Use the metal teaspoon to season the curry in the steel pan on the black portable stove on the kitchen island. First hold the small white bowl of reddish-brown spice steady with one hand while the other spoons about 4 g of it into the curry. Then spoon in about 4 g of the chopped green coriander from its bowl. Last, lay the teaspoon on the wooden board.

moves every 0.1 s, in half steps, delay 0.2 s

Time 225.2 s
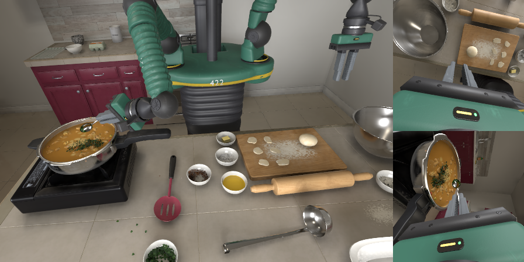C537 R417595394413535534460409490006e458520427 L627590436501599486400500494021e574485490

hold
hold
hold
hold
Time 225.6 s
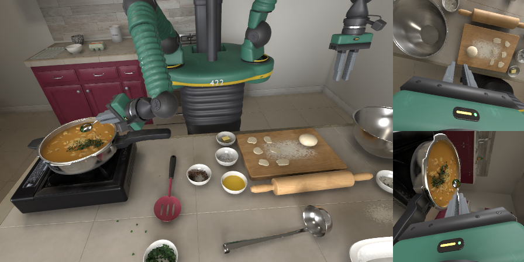C537 R417595394413535534460409490006e458520427 L627590436501599486400500494021e574485490

hold
hold
hold
hold
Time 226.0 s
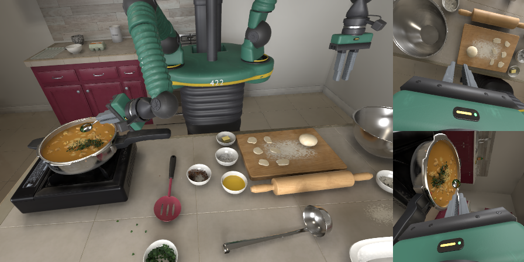C537 R417595394413535534460409490006e458520427 L627590436501599486400500494021e574485490

hold
hold
hold
hold
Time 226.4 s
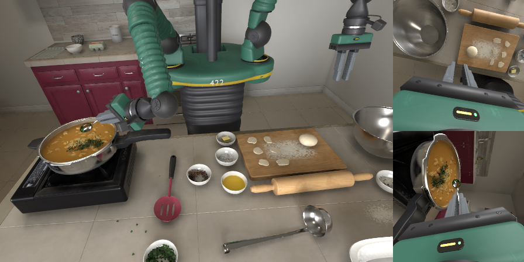C537 R417595394413535534460409490006e458520427 L627590436501599486400500494021e574485490

hold
hold
R500494497485496498500
R503490492469490496500
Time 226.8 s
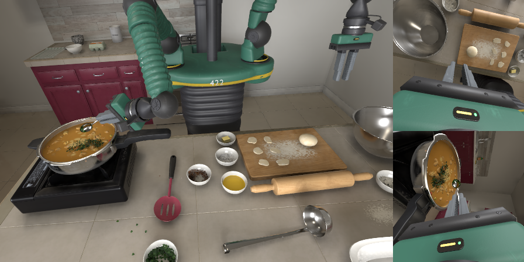C537 R417595394413535534460409490006e458520427 L627590436501599486400500494021e574485490

R511486488452484492500
R519484483441482488500
R531488475440480484500
R541494465440476481500e501446558
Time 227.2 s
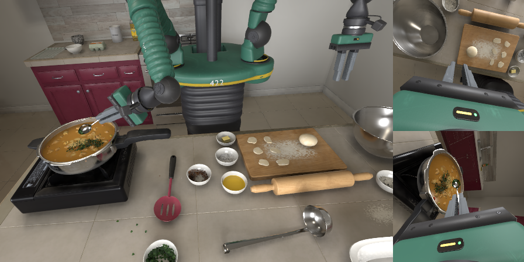C537 R418593391412545515456411511006e458512433 L627590436501599486400500494021e574485490

R558500448445472477500e502460550
R573506432447468475500
R587510424456466475500
R598514420464464476500
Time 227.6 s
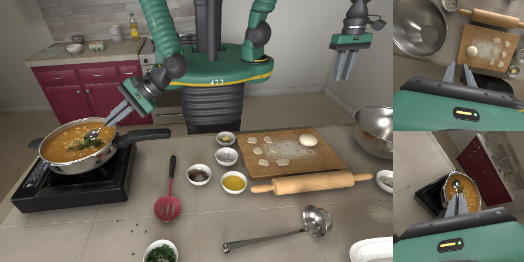C537 R429593381421556477439430537006e459499446 L627590436501599486400500494021e574485490

R605516422472464474500
R609516426477464475500
R611518435481464476500e502514479
R615518442484464479500e501518475
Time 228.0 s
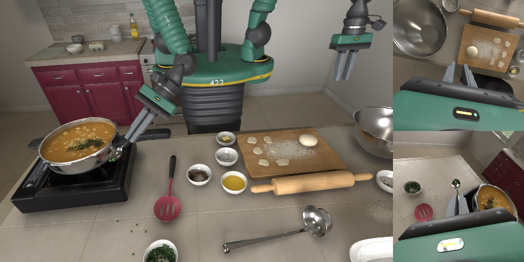C537 R451596364442559444419452533006e462498448 L627590436501599486400500494021e574485490

R617516448487464480500e504520475
R620516454490464480500e504522475
R621518464494464481500e504524472
R625518471497464481500e504526472
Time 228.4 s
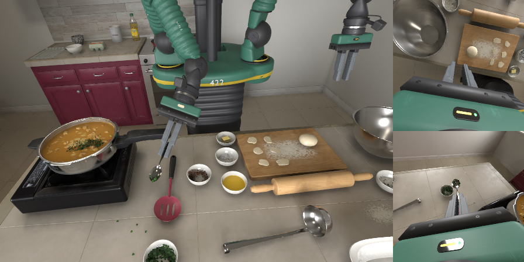C537 R476601352469560426406469515006e463501443 L627590436501599486400500494021e574485490

R626514478498462483500e504526475
R624508485499462484500e505526476
R625506495502460487500e505524476
R626510505503458492500
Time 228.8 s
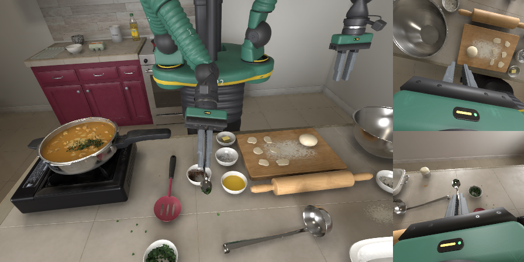C537 R504605346497561421402481489006e465507438 L627590436501599486400500494021e574485490

R625512513504454496500
R622512522507448502500
R620514534508444509500
R615516547508440512500
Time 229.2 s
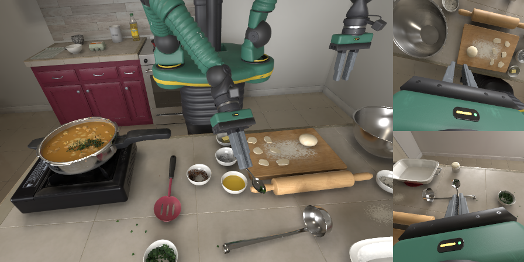C537 R531608348525564427410487458006e467511433 L627590436501599486400500494021e574485490

R610518557507438510500
R607520565505436509500
R603522572506440503500
R598524576507444496500
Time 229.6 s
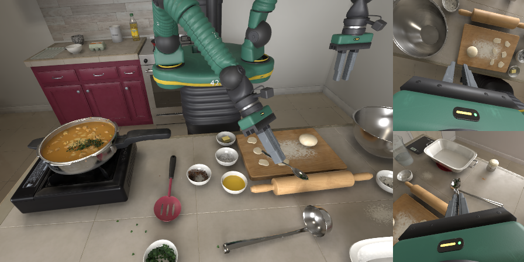C537 R557612358548571448439485422006e477513433 L627590436501599486400500494021e574485490

R592528578508450490500
R588534580508456485500
R585544579508462479500
R581552581508466476500
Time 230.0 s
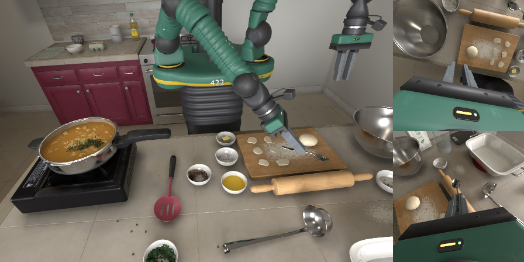C537 R578619375566571475474491404006e484520430 L627590436501599486400500494021e574485490

R570550572505472476500
R558544561504478478500
R543536548504484480500
R528528534502490485500
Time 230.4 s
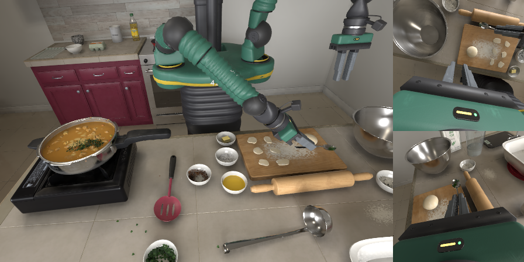C537 R595630391580560497497498400006e484539421 L627590436501599486400500494021e573485490

R510514518
R500502506
hold
hold
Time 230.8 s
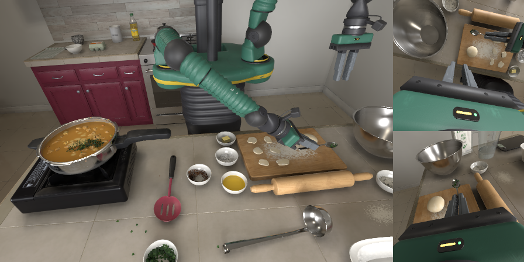C537 R601635397584553503504500400006e483554418 L627590436501599486400500494021e573485490

hold
hold
hold
hold
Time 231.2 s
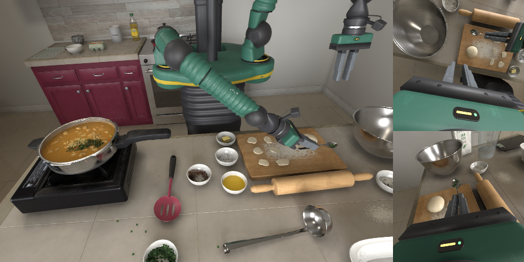C537 R601635397584553503504500400006e483554418 L627590436501599486400500494021e573485490

hold
hold
hold
hold
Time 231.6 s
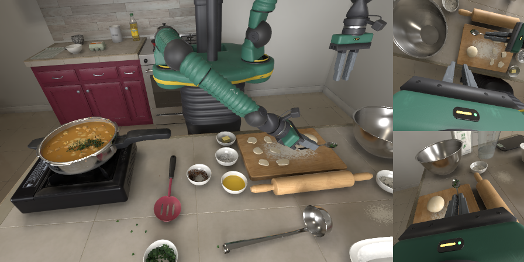C537 R601635397584554503504500400006e483554418 L627590436501599486400500494021e574485490

hold
hold
hold
hold
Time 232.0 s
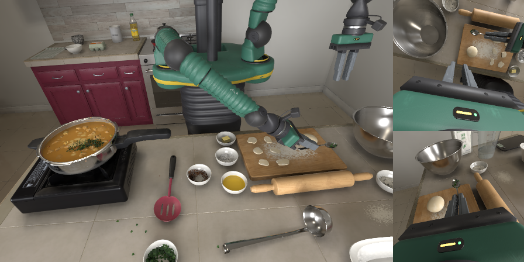C537 R601636397584554503504500400006e483554418 L627590436501599486400500494021e574485490

hold
hold
hold
hold
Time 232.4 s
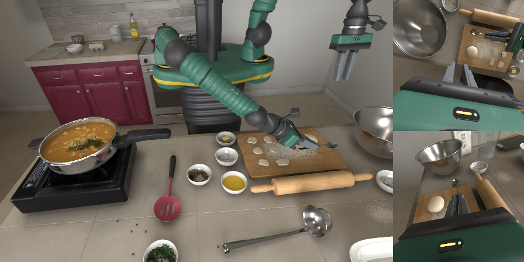C537 R601635397584554503504500400006e483554418 L627590436501599486400500494021e574485490

hold
hold
hold
hold
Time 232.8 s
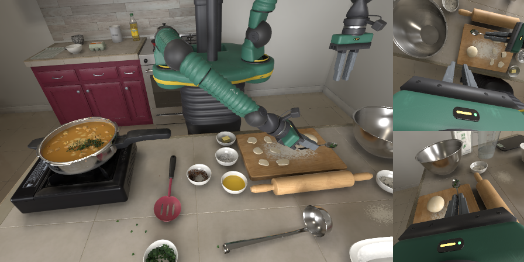C537 R601635397584554503504500400006e483554418 L627590436501599486400500494021e574485490

hold
hold
hold
hold
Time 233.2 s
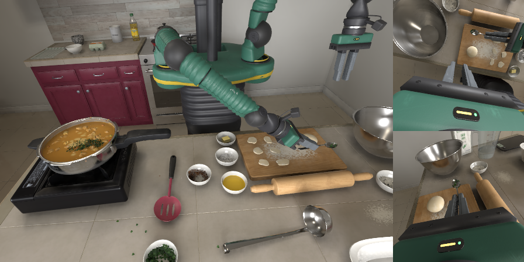C537 R601636397584554503504500400006e483554418 L627590436501599486400500494021e574485490

hold
hold
hold
hold
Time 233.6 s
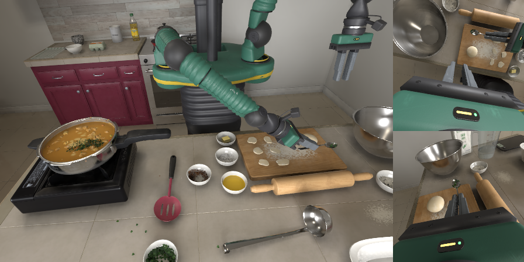C537 R601635397584554503504500400006e483554418 L627590436501599486400500494021e574485490

hold
hold
hold
hold
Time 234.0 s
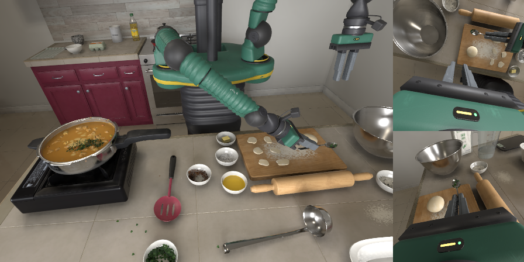C537 R601635397584554503504500400006e483554418 L627590436501599486400500494021e574485490

hold
hold
hold
hold
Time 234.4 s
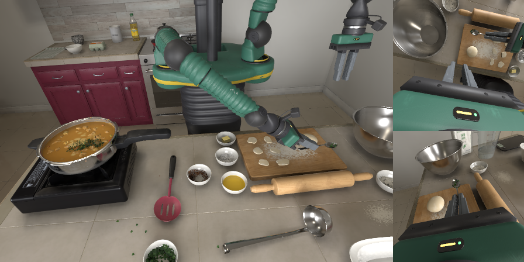C537 R601635397584554503504500400006e483554418 L627590436501599486400500494021e574485490

hold
hold
hold
hold
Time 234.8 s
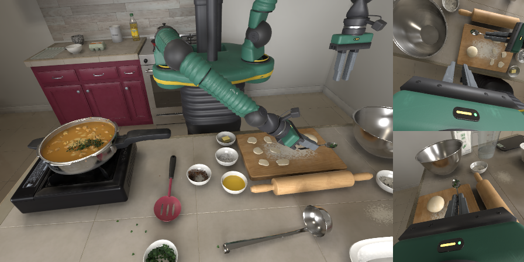C537 R601635397584554503504500400006e483554418 L627590436501599486400500494021e574485490

hold
hold
hold
hold
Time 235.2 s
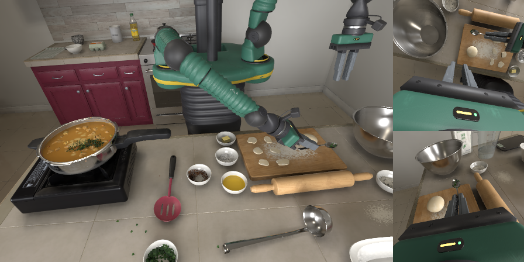C537 R601635397584554503504500400006e483554418 L627590436501599486400500494021e574485490

hold
hold
hold
hold
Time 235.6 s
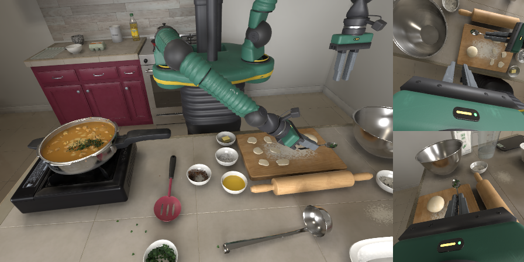C537 R601635397584554503504500400006e483554418 L627590436501599486400500494021e574485490

hold
hold
hold
hold
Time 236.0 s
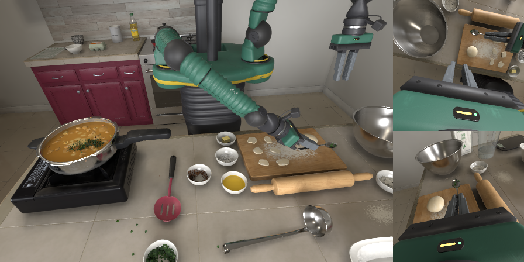C537 R601635397584554503504500400006e483554418 L627590436501599486400500494021e574485490

hold
hold
hold
hold
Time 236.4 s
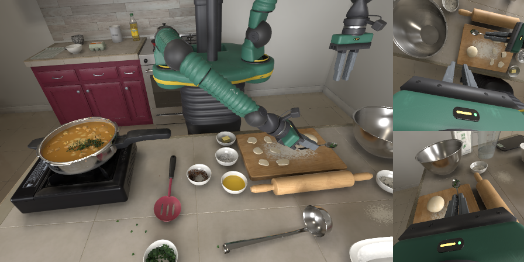C537 R601635397584554503504500400006e483554418 L627590436501599486400500494021e574485490

hold
hold
hold
hold
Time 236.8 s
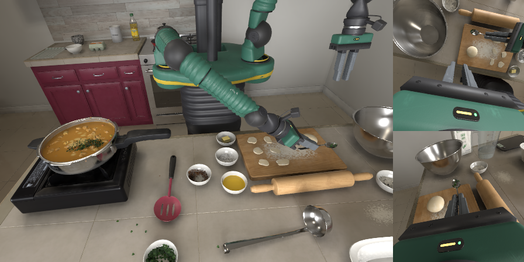C537 R601635397584554503504500400006e483554418 L627590436501599486400500494021e574485490

hold
hold
hold
hold
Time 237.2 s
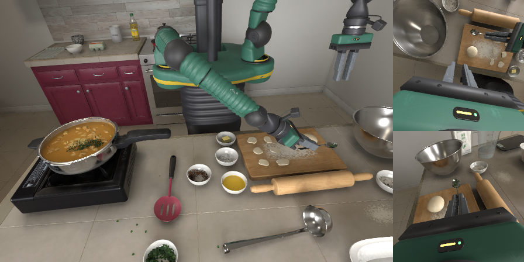C537 R601635397584554503504500400006e483554418 L627590436501599486400500494021e574485490

hold
hold
hold
hold
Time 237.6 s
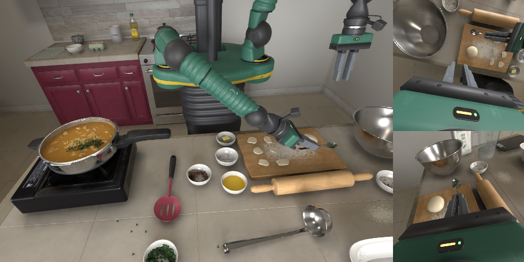C537 R601635397584554503504500400006e483554418 L627590436501599486400500494021e574485490

hold
hold
hold
hold
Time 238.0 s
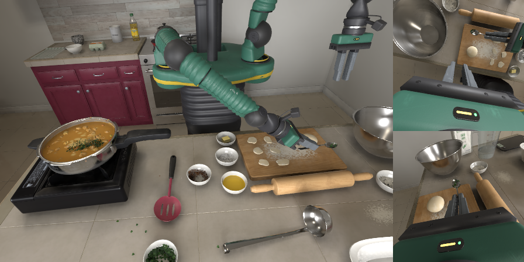C537 R601635397584554503504500400006e483554418 L627590436501599486400500494021e574485490

hold
hold
hold
hold
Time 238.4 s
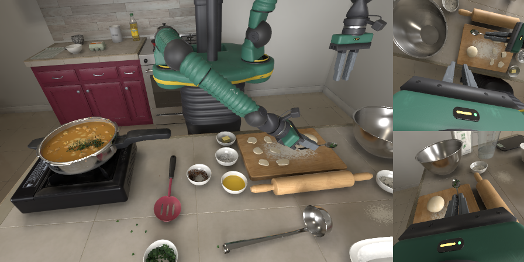C537 R601635397584554503504500400006e483554418 L627590436501599486400500494021e574485490

hold
R499508501
R497522503
R497536503
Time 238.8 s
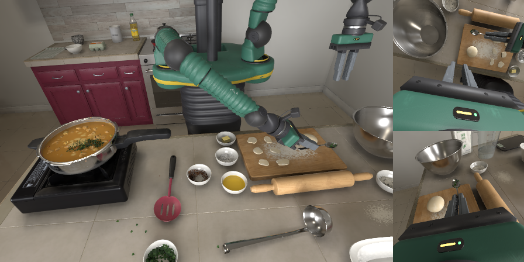C537 R601636397584553503504500400006e483554418 L627590436501599486400500494021e574485490

R494544500
R496540501
R496530501
R497520503500500500500
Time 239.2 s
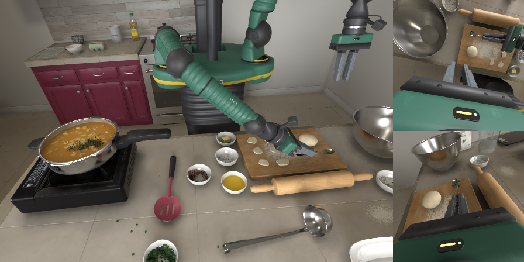C537 R600645397584553503504500400006e484560418 L627590436501599486400500494021e574485490

R497512503
R499504501
R499500501500500500514
hold
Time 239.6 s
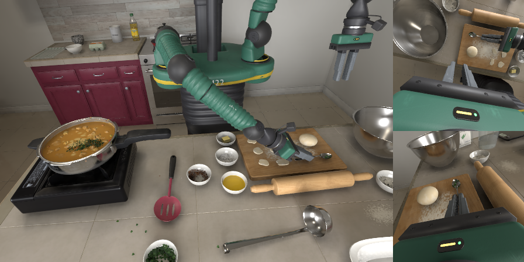C537 R600649397584553503504500400006e484565418 L627590436501599486400500494021e573485490

hold
hold
hold
hold
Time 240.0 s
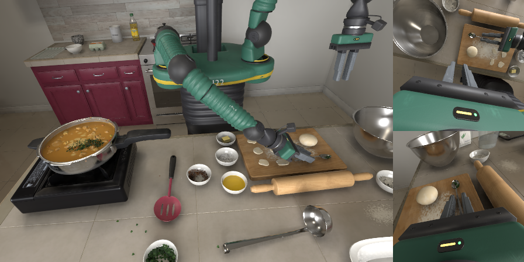C537 R600650397584554503504500400020e485566418 L627590436501599486400500494021e574485490

hold
hold
hold
hold
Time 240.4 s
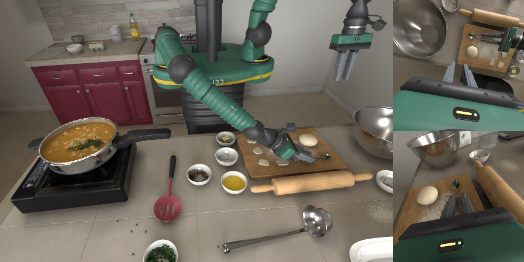C537 R600650397584554503504500400020e484566418 L627590436501599486400500494021e574485490

R497490503
R497484503
R494472503
R491460502
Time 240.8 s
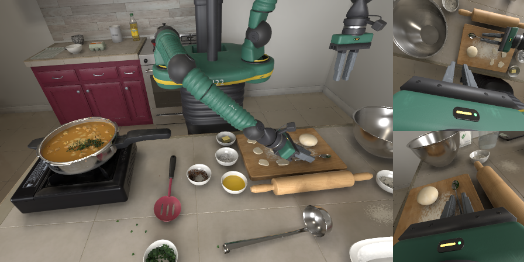C537 R600649397584554503504500400020e484565418 L627590436501599486400500494021e574485490

R486444502
R480428502
R472414501
R466408501
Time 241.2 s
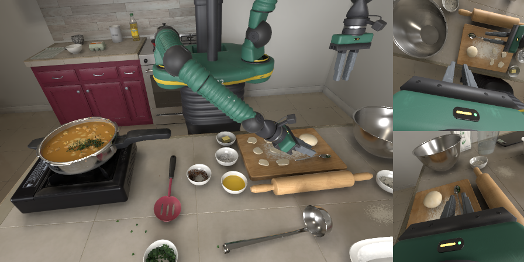C537 R599639397584554503504500400020e482558417 L627590436501599486400500494021e574485490

R467412503
R473424503
R480442502
R487462501
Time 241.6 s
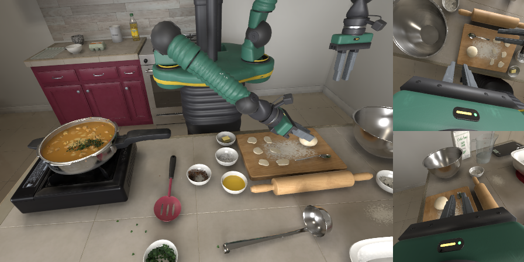C537 R592621397584554503503500400020e475541418 L627590436501599486400500494021e574485490

R493480501
hold
hold
hold
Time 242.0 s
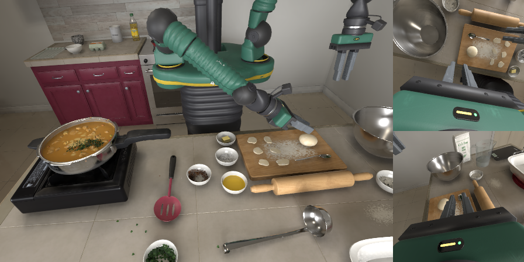C537 R590614397584554503504500400020e473533421 L627590436501599486400500494021e574485490

hold
hold
hold
hold
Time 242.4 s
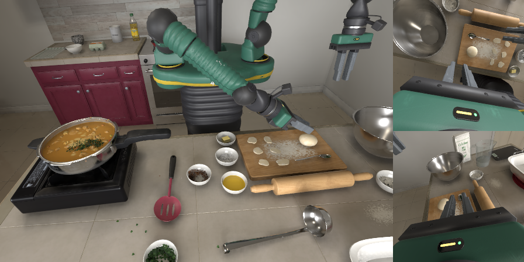C537 R590615397584554503504500400020e473533421 L627590436501599486400500494021e574485490

hold
hold
hold
hold
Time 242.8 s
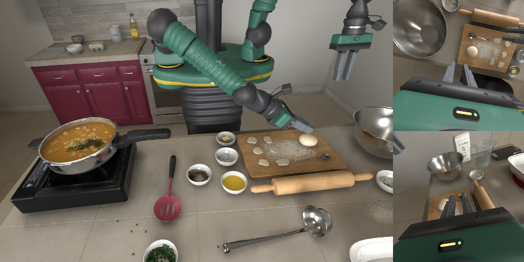C537 R590615397584554503504500400020e473533421 L627590436501599486400500494021e574485490

hold
hold
hold
hold
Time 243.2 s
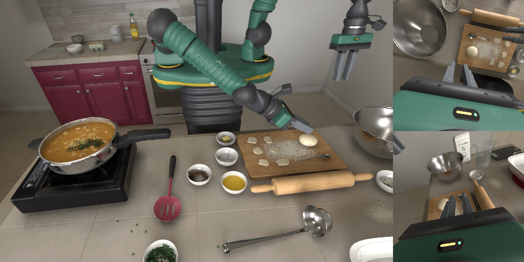C537 R590615397584554503504500400020e473533421 L627590436501599486400500494021e574485490

hold
hold
hold
hold
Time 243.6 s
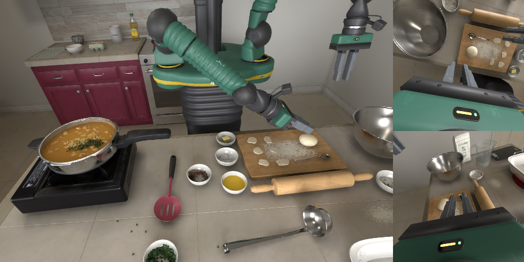C537 R590615397584554503504500400020e473533421 L627590436501599486400500494021e574485490

done
